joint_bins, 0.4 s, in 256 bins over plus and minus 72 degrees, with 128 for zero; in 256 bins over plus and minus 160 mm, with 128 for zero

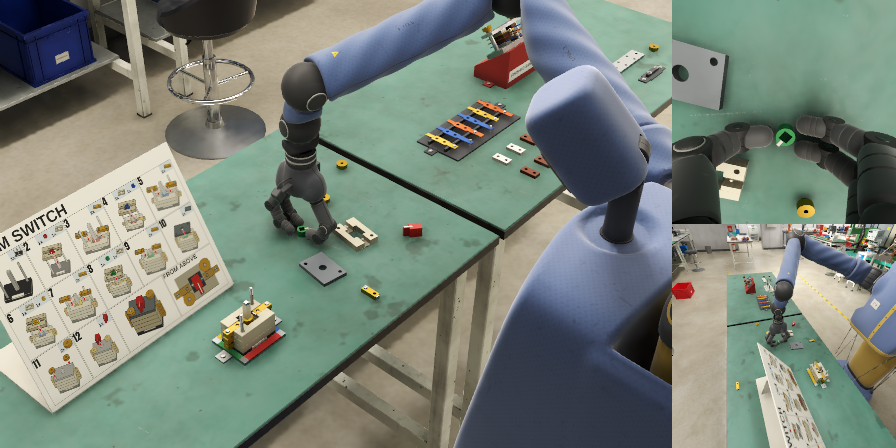R joints 112 24 -116 103 -69 15 160, 759 -74 4, 1 0 -100, 99 12 1, 23, tips 0 -23 158, 15 22 160, -15 22 160. Torso joints 558. Base. Camera -404 939 1236, 57 -54 -62, -69 -72 0

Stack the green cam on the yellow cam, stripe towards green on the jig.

128 128 128 128 128 128 128 21 128 130 128 128 123 128 128 123 128 128 128 128 128
